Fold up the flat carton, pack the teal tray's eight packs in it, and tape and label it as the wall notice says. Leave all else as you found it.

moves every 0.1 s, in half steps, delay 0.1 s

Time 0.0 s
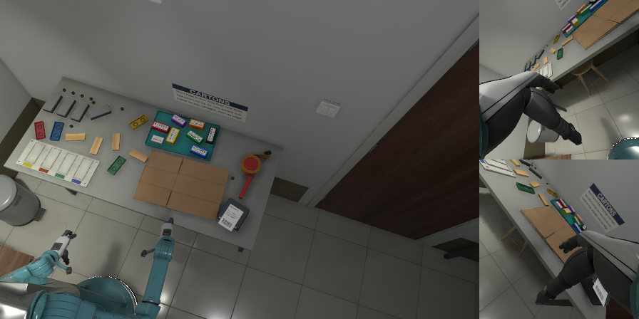C566 R447903332500600500504500600096t515488623i521606624m504606625e434841239 L344903318500600500496500400096t515512623i521394624m504394625e276855262

hold
B502499499
B507495497
B514490493
B522484490
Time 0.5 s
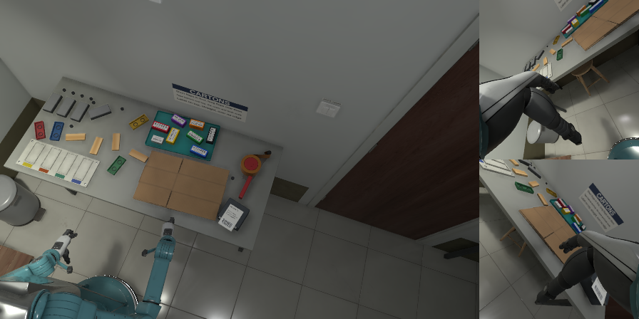C566 R449903333501600500505500600096t515488623i521606624m504606625e435841240 L345903319500600500495500400096t515512623i521394624m504394625e277855263

B529479487
B535475484
B539472481
B544468478
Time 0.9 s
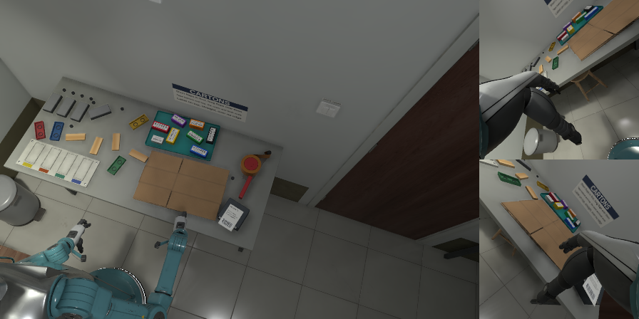C566 R463903341500600500509500600096t515488623i521606624m504606625e444841248 L359903332500600500491500400096t515512623i521394624m504394625e287855277

B548465477
B551462476
B553461474
B555460473
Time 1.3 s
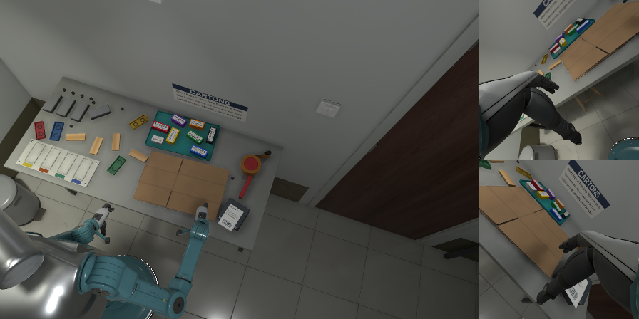C566 R487903352500600500516500599096t515488623i521606624m504606625e460841260 L382903350500600500484500401096t515512623i521394624m504394625e305855300

B555459474
B554460474
B553461474
B551463475
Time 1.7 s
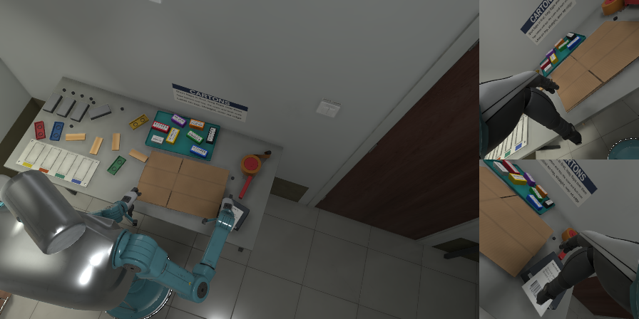C566 R514903362500600500524500597096t515488623i521606624m504606625e480841272 L410903369500600500475500403096t515512623i521394624m504394625e329855325

B548465477
B544468480
B539472482
B533476484
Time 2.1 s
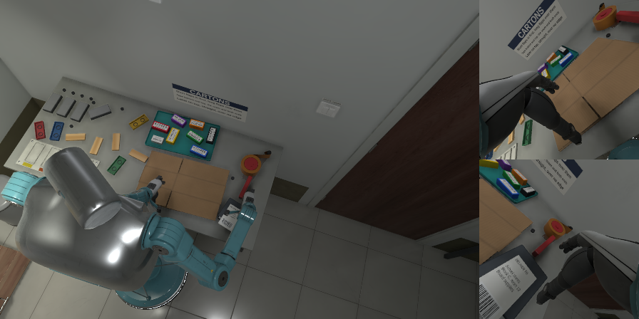C566 R541903370500600500531500595096t515488623i521606624m504606625e502841284 L437903385500600500468500405096t515512623i521394624m504394625e356855350

B527480487
B521485490
B514490493
B507495496
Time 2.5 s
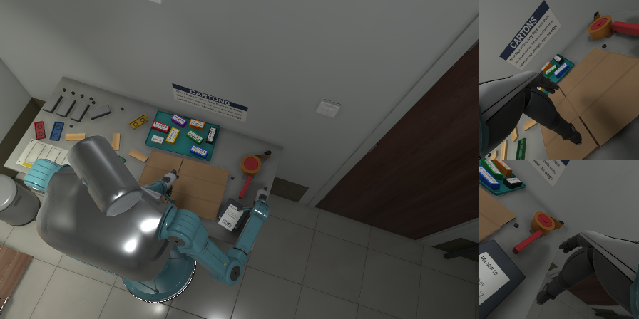C566 R551903372500600500534500594096t515488623i521606624m504606625e509841288 L448903390500600500465500406096t515512623i521394624m504394625e365855357

hold
hold
hold
hold
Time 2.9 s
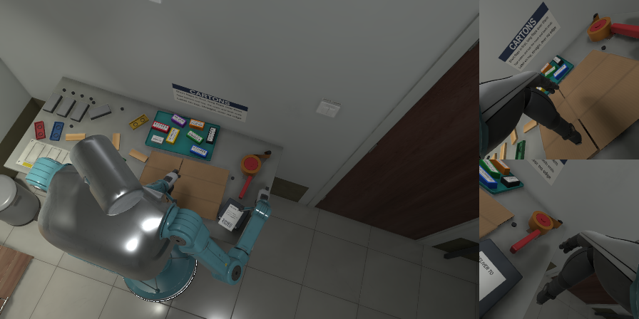C566 R552903372500600500535500594096t515488623i521606624m504606625e511841288 L449903390500600500465500406096t515512623i521394624m504394625e367855358

R495502504502500501500 L500504507501500498500
R460510513509498504500 L487518540505502486500t500498500i500501500m500501500
R423522522517496511500 L476536577509504474500t500492502i500505501m500503500
R406532521520498513500 L467546593511506466500t500496501i500503501
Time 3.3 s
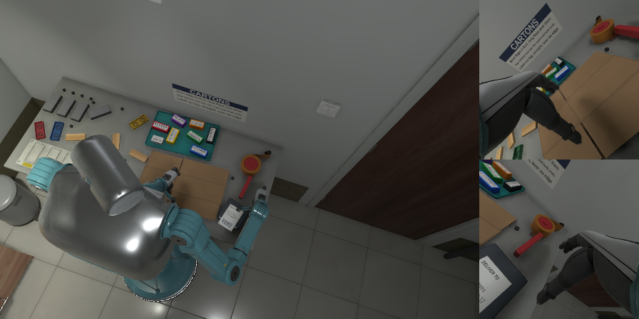C566 R547905374498600504534497594096t515488623i521606624m504606625e509842288 L448905396506600503464505407096t515511623i521395625m504394625e365855360

R405540519520502510500 L467546590512508464500t500501500i500500501
R415558513512512507500 L469542574512512464500
R424568515504520508500 L472536554511518466500
R424558530494518515500 L475530529509524469500
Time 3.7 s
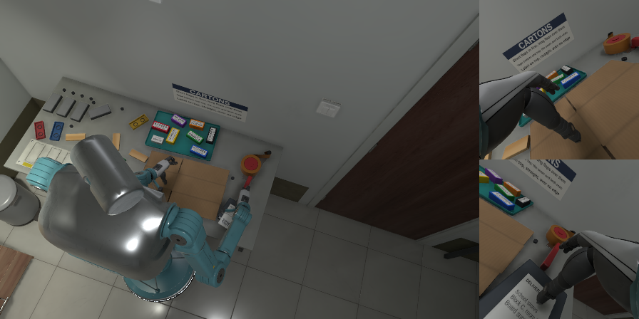C566 R528915378491598516539489591096t515488623i521606624m504606625e495847287 L443915414531594509461522411096t515510624i521397625m504397625e351854367

R423544542484510521500e459526557 L480520510505528474500
R420550532478504526500e495514546 L484514495503532480500
R425556516479502524500t509506503e502508537 L486510489499536484500
R443548502487502518500t516510506e491506521 L481510495496536492500
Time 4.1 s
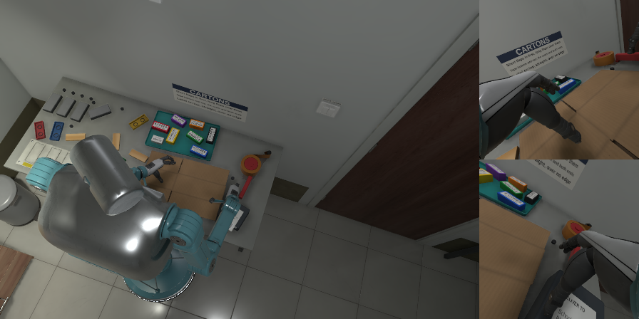C566 R512922386477597501544510589096t496478616i521606624m504606625e488853299 L439919414550587502445533424096t515510624i521398625m504397625e343852371

R462538494t524514509e483504502 L469512511493536500500
Rt529516510 L450522530492534511500
Rt533518511 L432528544493528522500
Rt536521511 L417528543496522532500
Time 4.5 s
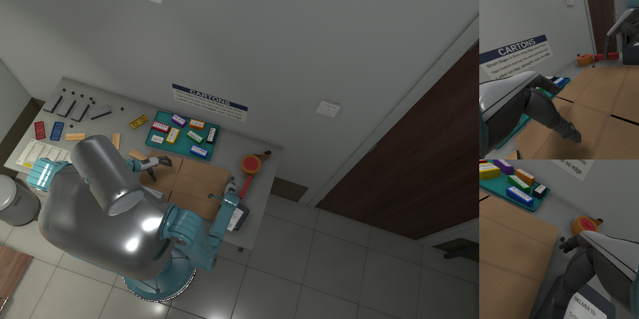C566 R510923386474596495543516589096t494479615i521606624m504606625e489853301 L431922418545589487428527436096t515510624i521398625m504397625e339846384

Rt538524511 L410526529499516534500
Rt508505502 L406520511502514537500
Rt491493498 L410514489505514536500
Rt487489497 L411508472508514536500e491430558
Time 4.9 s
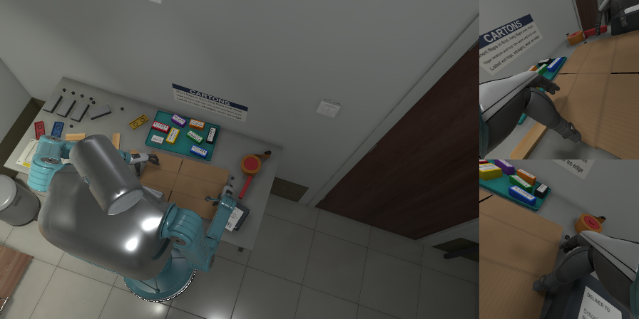C566 R507927385473596499545513588094t527497626i521606624m504606625e487853300 L411927422520597484417508445096t515510624i521398626m504397625e334832403

Rt491493498 L411502455509512537500e494436551
L410496444509512537500
L414496437509510534500e482466514
Rt499499500 L447496457506508522500e486484502
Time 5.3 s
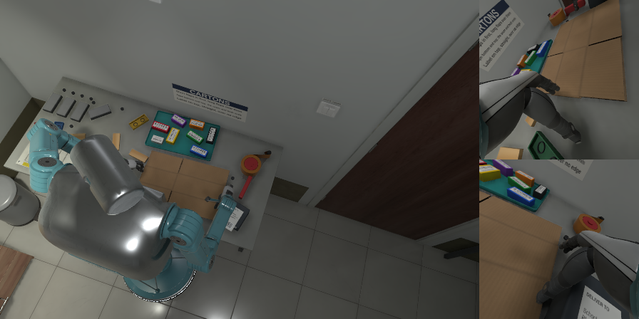C566 R507927385473596501545512588096t516488623i521606624m504606625e486853300 L389927412490599492413487453096t515510624i521398626m504397625e330818414

hold
hold
hold
L500500500500500500500
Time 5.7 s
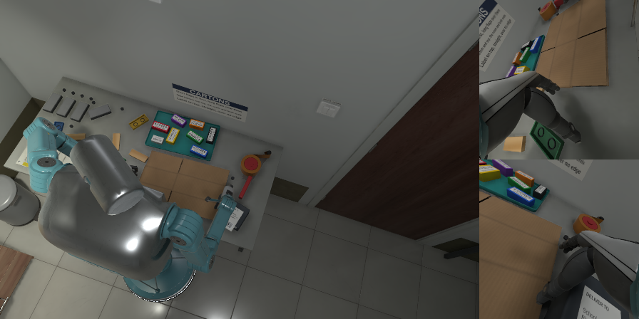C566 R507927385473596501545512588096t515488623i521606624m504606625e486853300 L386927410486599493412484454096t515510624i521398626m504397625e330817413

hold
R497512500 L503512500
R493532502 L507536498
R490542503e506502515 L508546496
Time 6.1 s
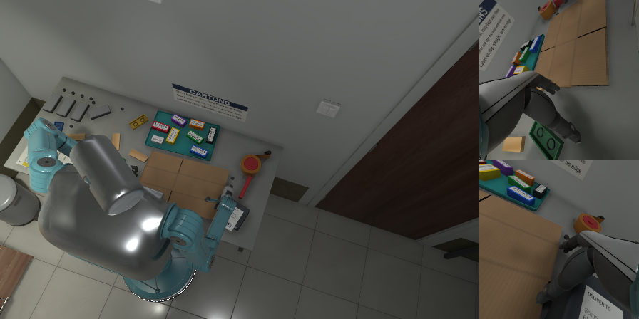C566 R507929385473596501545512588096t515488623i521606624m504606625e486853300 L386929410486599493412484454096t515510624i521398626m504397625e330818413

R494536501e509500512 L504538498
R500524500e506500509 L501524498
Re502500504 L500512500
Lm500499500
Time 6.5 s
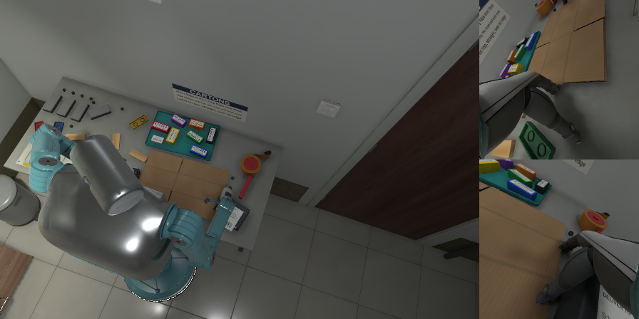C566 R506935385473596501546511588096t515488623i521606624m504605625e487853303 L387935410487599493412485454096t515510624i521398626m504398625e333824410

R500506497497500500500
Rm500501500 Lm500498501
Lm500497501
R496504499m499502500 L500502497
R490504500 L505498496
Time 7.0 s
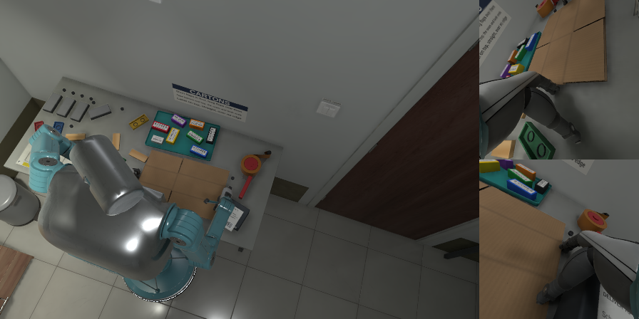C566 R506935385474596502546511588096t515488623i521606624m505606625e487854303 L387935410487599494412486454096t515510624i521398626m504398625e332824410

R486504502 L512498497m501496500
R483504502m500501501e499500502 L515498496
R486504502501500508500e514498498 L516498495
R491502498507500520500 Li501495498
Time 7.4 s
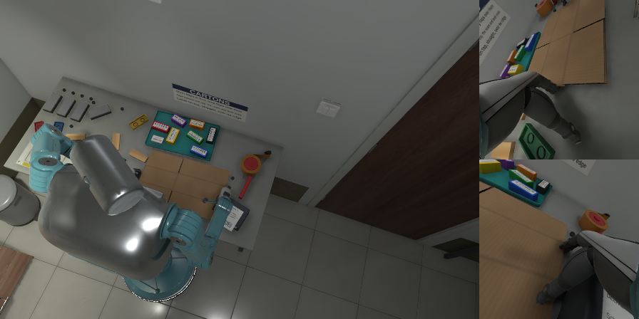C566 R504935386474596502546511588096t515488623i521606624m502608625e487854302 L389935409486599493413485454096t515510624i520401626m504395625e334824411

R495502496511502528500 Li502493498m500501500
R498502496513502532500m503497501 Li502491497
R497498498511502531500m504496501 L508500499i503489497m500502500
R495490496511500528500m504495501 Li503488496
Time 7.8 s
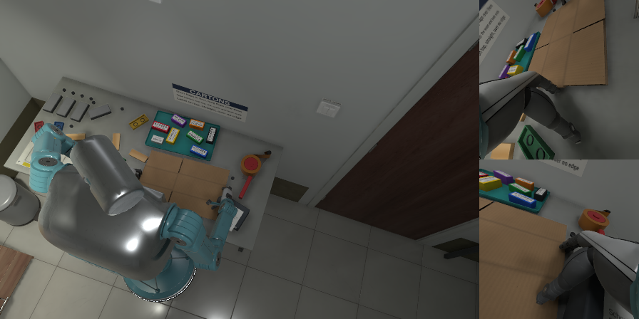C566 R504934386459591511547511588096t515488623i521606624m501610625e494852301 L390935409486599493413484454096t515510624i520403627m504395625e335824411

R491484498511500526500m505494501 Li503487496
R490480500510500523500m505492502 Li504486495
R487478500510498523500m506490502 L508498496i504485495m499502501
R486478499509498522500m506488502 Li505484494
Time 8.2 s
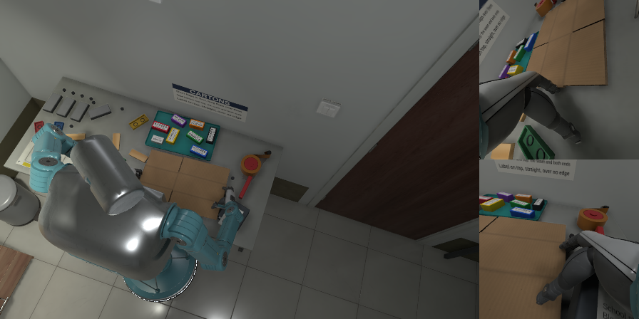C566 R504931386446582519548511587096t515487623i521606624m500613624e499850300 L390935409486599493413484454096t515510624i520402627m505395625e335824411

R483484499507496518500m507487502 Li505484494
R483492499504494511500m507486502 Li505483494
Rm508484503 Li506483493
Rm508484503 Li506483493m499503501
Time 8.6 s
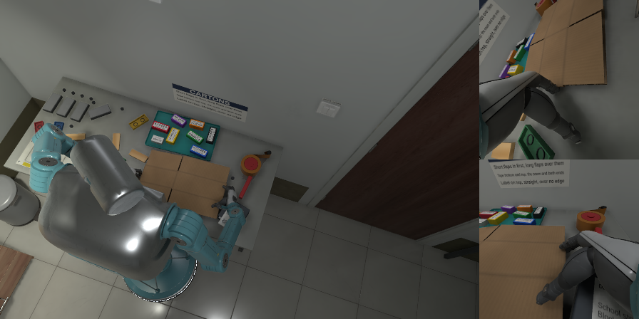C566 R505927386439575524548511587096t515487623i521606624m501612624e499850299 L390935409486599493413484453096t515510624i520401626m504395625e335824411

Rm508483503 Li507482493
R483488502m508483503 L507500498498502499500i507481493
R490462507499490504500m508482503 L501500498498500499500i507480493
R487440508499486504500m507482502 L498502499497498498500m499503500
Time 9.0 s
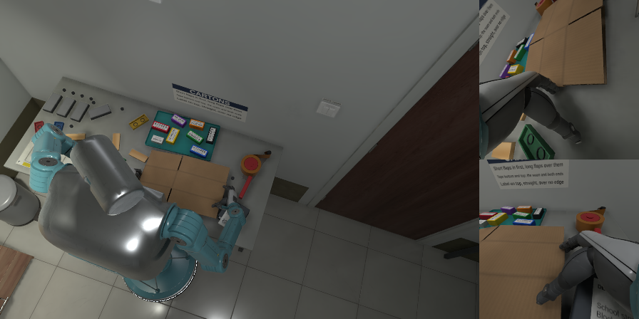C566 R505926386439575525549511587096t515488623i521606624m503609624e499850298 L389935409486599493413484453096t515510624i520400625m504396625e334824411

R475430506499484504500 L501502498495498494500
R464430505499480504500m504489501 L505502496491494488500
R455432506499476504500m503492501 L506502495487490480500
R450438507499474504500m503495501 L508504493484488475500i506489495
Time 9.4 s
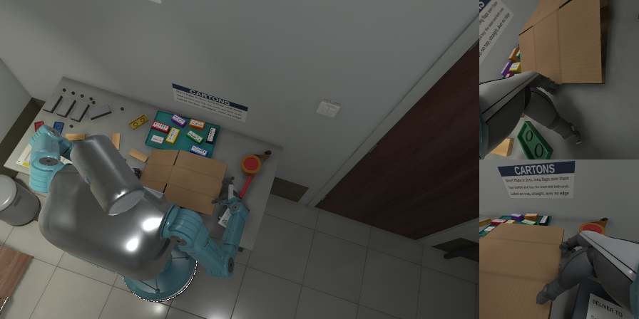C566 R503912388437575521542511590096t515488623i521606624m508599626e505846293 L388935409490599490415486450096t515510624i522393624m504397625e331825409

R443442509498472503500m503497501 L508504493482488474500m500502501
R436448512498470503500m502499501 L509504492482488474500i505491496
R430456512498470503500m501500501 L509504492483488472500i505492496m501501501
R422466514498476503500m499501501 L509504492482486471500i505493497
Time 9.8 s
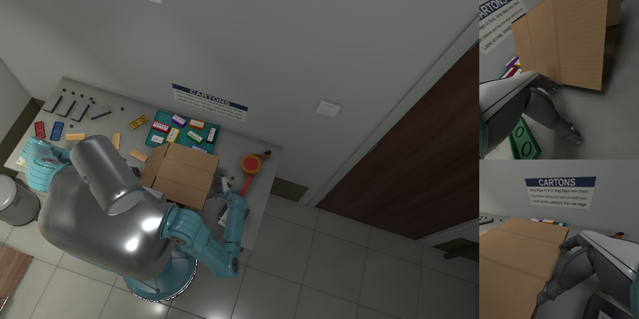C566 R494899390434575510527510596096t515488623i522606624m510599626e509844293 L389936408509598480419495442096t515510624i522392623m503398625e323830398

R412474516m498502501 L503506492481486473500i505494497
R405486519m498503501 L500506493481486473500i504497498m501500500
R403500519m497503501 L494506495482486474500i503500500e513534440
R425506516m496503501 L487502500486488479500t500502499i501502501m500497500
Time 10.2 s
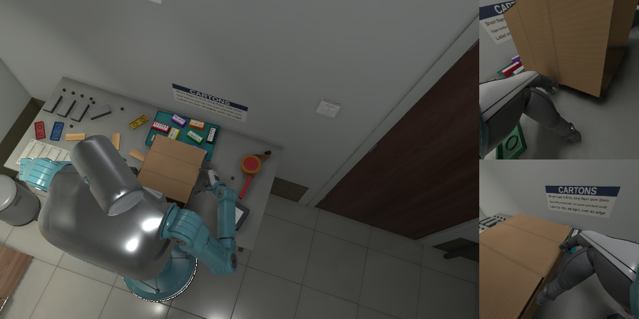C566 R478891394433574505518510598096t515488623i522606624m510602626e506846296 L390936407531590470426503433096t515510624i524391622m504397625e320838381

R462504507m496502499 L479498504491492486500i500505502
Rm497502499 L484482508492492487500i499504501m499497500
R498500499497498500500 L493456510487488480500i497502501
Ri499498500 L498444509484484475500i497501501
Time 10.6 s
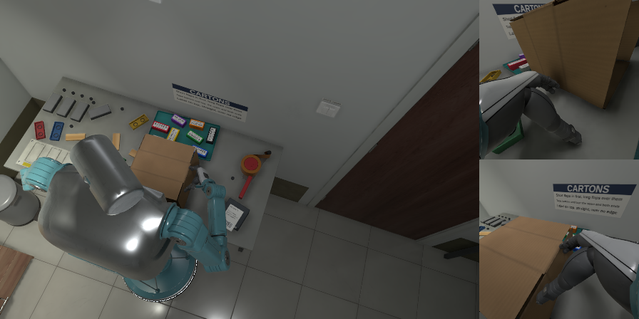C566 R468892396433574503517511598096t515488623i522607624m505605626e501849299 L387935407545583466432507427096t515512623i525395624m504394625e321841375

Ri499498501 L501446508482482471500i498499500
L504452508482482471500
L506456509482482471500
R500502500i499497501 L507460508482482471500
